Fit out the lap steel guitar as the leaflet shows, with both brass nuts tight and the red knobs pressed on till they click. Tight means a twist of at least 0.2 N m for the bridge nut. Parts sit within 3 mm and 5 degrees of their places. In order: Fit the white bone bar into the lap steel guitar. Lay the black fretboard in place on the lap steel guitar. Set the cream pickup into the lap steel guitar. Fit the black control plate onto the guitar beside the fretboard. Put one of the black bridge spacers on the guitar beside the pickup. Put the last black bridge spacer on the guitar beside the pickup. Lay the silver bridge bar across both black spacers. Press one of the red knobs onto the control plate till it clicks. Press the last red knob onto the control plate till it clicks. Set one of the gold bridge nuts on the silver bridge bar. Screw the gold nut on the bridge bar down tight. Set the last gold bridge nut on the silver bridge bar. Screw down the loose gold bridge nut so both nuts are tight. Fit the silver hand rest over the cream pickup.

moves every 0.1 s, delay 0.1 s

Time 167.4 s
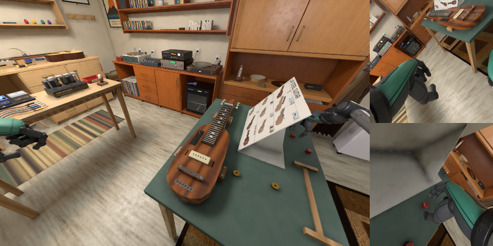C538 R642610369501600500498500600037t515520624i524572626m507573625r490540566l478540559e605555276 L386573306500600500431500427013t517473606i517433608m506457574r490460566l479461559e371537212 E500530

R505516509t500504500i500493500m500495500
R505514508t500504500i500493499m500495500
R506510507t500504500i500493499m500495500
R506508507t500504500i500494500m500495500
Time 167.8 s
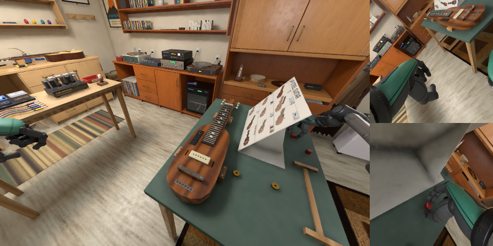C538 R642615370501600500498500600025t515525624i524563625m507567625r490540566l478540559e603556279 L386573306500600500431500427013t517473606i517433608m506457574r490460566l479461559e371537212 E500530

Rt500504500i500496500m500494500
Rt500504500i500495500m500494500
Rt500505500i500494500m500494500
Rt500502500m500494500
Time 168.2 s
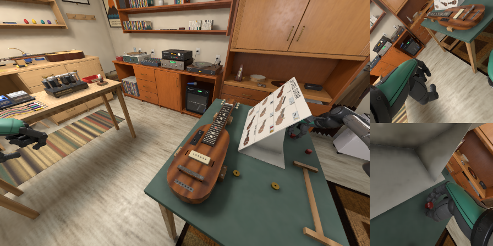C538 R642615370501600500498500600015t515528625i524557626m507560626r490540566l478540559e602556279 L386573306500600500431500427013t517473606i517433608m506457574r490460566l479461559e371537212 E500530

Ri499499499m499498499
Rt501510497i498497498m499496497r500500499
Rt502518494i498494497m499493496r500500497l501500498
Rt502522493i498491497m500491496
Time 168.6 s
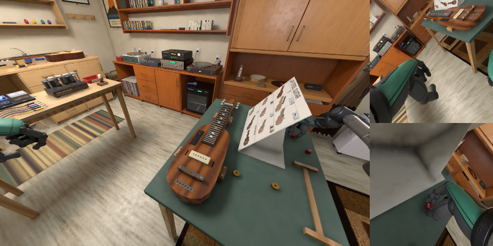C538 R642615370501600500498500600012t516530624i523556625m506559625r490540565l479540559e602556279 L386573306500600500431500427013t517473606i517433608m506457574r490460566l479461559e371537212 E500530

Rm500490496r500500497l501500497
Rt501519494r500500497
R506503508m499489495l500500498
R507504509500501499500r500500497l500500498
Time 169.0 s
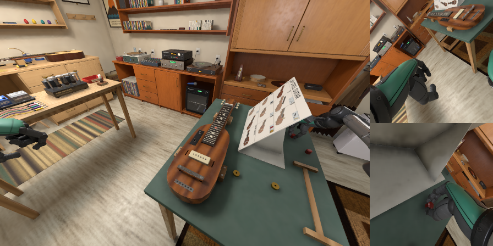C538 R642615370501600500498500600011t515531624i523555625m507559626r490540561l479540555e602556279 L386573306500600500431500427013t517473606i517433608m506457574r490460566l479461559e371537212 E500530

hold
R506504508500500500500r500501497l500501498
R506503507
Rt501519494l500501498
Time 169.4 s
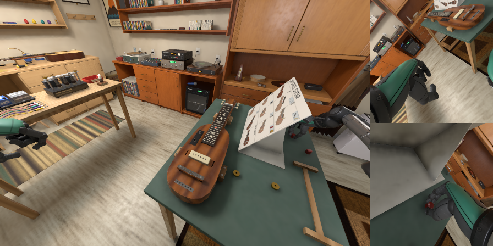C538 R642616370502600500498500600011t515531624i523555625m506559626r491541558l479540553e602556279 L386573306500600500431500427013t517473606i517433608m506457574r490460566l479461559e371537212 E500530

R505500506r499501498l500501498
R504494504500499501500
R501489498499498501500
R497488489499498501500r500502499
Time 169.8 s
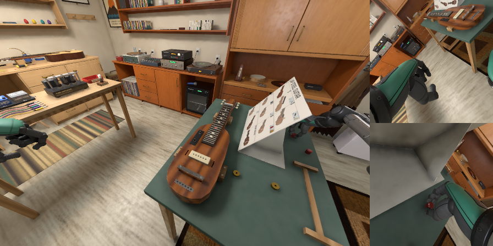C538 R642612368501600500497500600011t515531624i523555625m506559626r490542556l478542551e606556275 L386573306500600500431500427013t517473606i517433608m506457574r490460566l479461559e371537212 E500530

R492490479500496501500
R488492470500495501500
R484493464500494500500e537480433
R481493459499494500500e532467434
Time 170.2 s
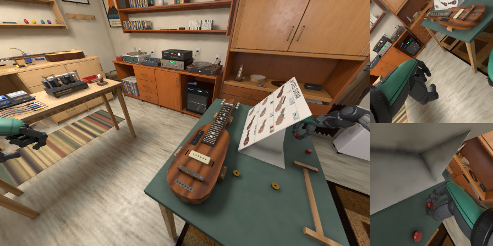C538 R637608356502600500491500600011t515531624i523555625m506559626r490543556l478542551e619555255 L386573306500600500431500427013t517473606i517433608m506457574r490460566l479461559e371537212 E500530

R480494455499493501500
R479495453499493502500
R478493453500493501500
R477493453499492501500
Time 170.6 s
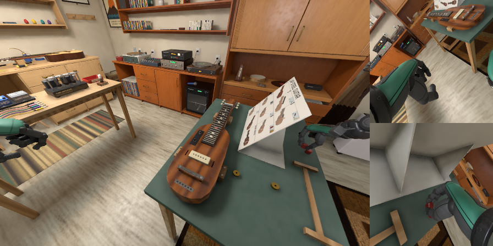C538 R629605338502600500482500598011t515531624i523555625m506559626r490543556l478542551e626540233 L386573306500600500431500427013t517473606i517433608m506457574r490460566l479461559e371537212 E500530

R473494455499491501500
R468494460499491501500
R461494466499490501500
R455493474500488501500t500519494
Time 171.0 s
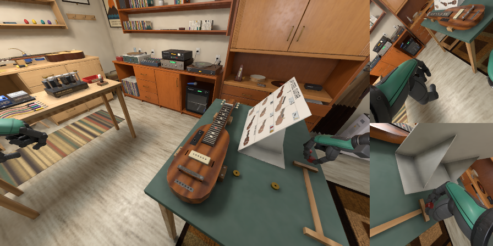C538 R614601317501600500468501595011t515531624i523555625m506559626r490543556l478542551e625523220 L386573306500600500431500427013t517473606i517433608m506457574r490460566l479461559e371537213 E500530

R451494481500487501500
R449494487499487501500
R447494493499487500500
R445495498499486500500
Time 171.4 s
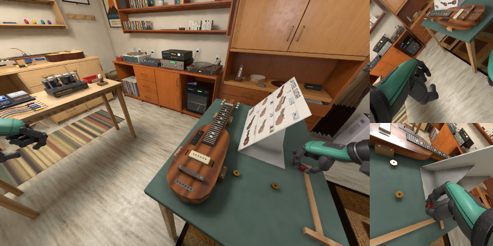C538 R596598309501600500453501588011t514531624i523555625m506559626r490543556l478542551e623519217 L386573306500600500431500427013t517473606i517433608m506457574r490460566l479461559e371537213 E500530

R445496505500484501500
R447496514500482501500
R450497523500482501500
R454499531500482500500
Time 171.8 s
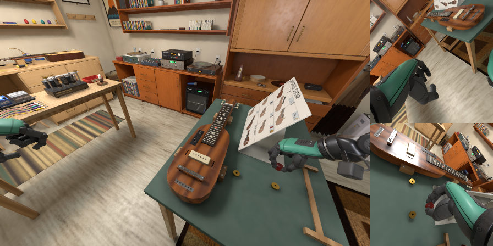C538 R571595313501600500431500573011t514531624i523555625m506559626r490543556l478542551e626531228 L386573306500600500431500427013t517473606i517433608m506457574r490460566l479461559e371537213 E500530

R456499537500482500500
R458499539500482501500e488551546
R459499539500482501500
R459499539500482500500
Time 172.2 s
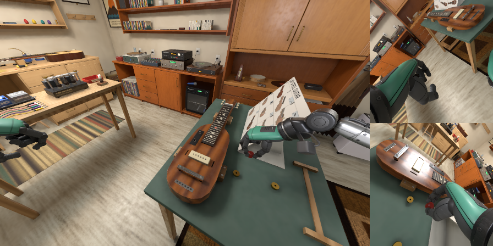C538 R554594326500600500416500554011t514531624i523555625m506559626r490543556l478542551e620557252 L386573306499600500431499427013t517473606i517433608m506457574r490460566l479461559e371537212 E500530

R459499539500482500500
R460499539501482500500
R460499539501483501500
R461499539501483501500
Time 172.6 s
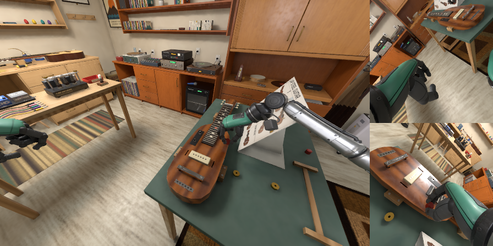C538 R537593342500600500404500529011t514531624i523555625m506559626r490543556l478542551e602566275 L386573306499600500432500427013t517473606i517433608m506457574r490460566l479461559e371537212 E500530

R463499538501484500500
R466500536501486500500
R471501533501488501500
R477504528500490501500
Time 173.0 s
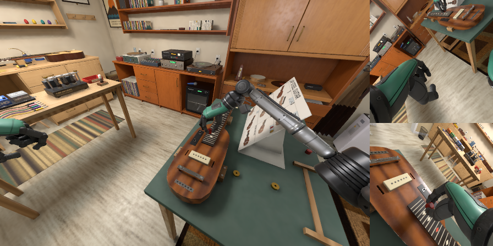C538 R521593356500600500400500507011t514531624i523555625m506559626r490543556l478542551e581563290 L386573306499600500432500427013t517473606i517433608m506457574r490460566l479461559e371537212 E500530

R484507521500493500500
R491510514
R497509509501499500500t503519494
hold
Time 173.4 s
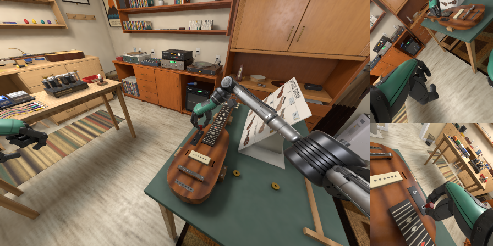C538 R515595362500600500400500497011t514531624i523555625m506559626r490543556l478542551e572560295 L386574306500600500431500427013t517473606i517433608m506457574r490460566l479461559e371537212 E500530

hold
hold
R500502504
hold
hold
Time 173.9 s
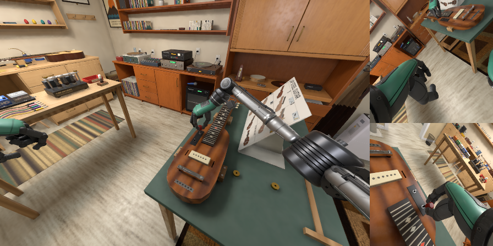C538 R515596362500600501400500497011t515531624i523555625m506559626r490543556l478542551e572560295 L386573306500600500431500427013t517473606i517433608m506457574r490460566l479461559e371537212 E500530

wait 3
R499501504
hold
R499501504
hold
hold
R500502503
R500502501500500502500
R501503500500500503500
R502504500500500503500
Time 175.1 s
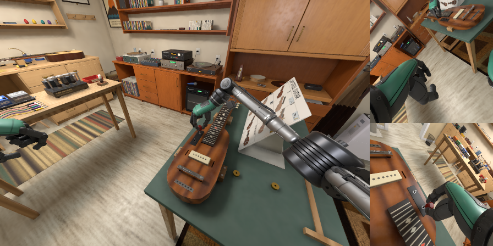C538 R515596361497600501400497497011t515531624i523555625m506559626r490543556l478542551e573562294 L386573306500600500431500427013t517473606i517433608m506457574r490460566l479461559e371537212 E500530

R502505500500500503500
R501505502
R500505504
R499505504499500500500
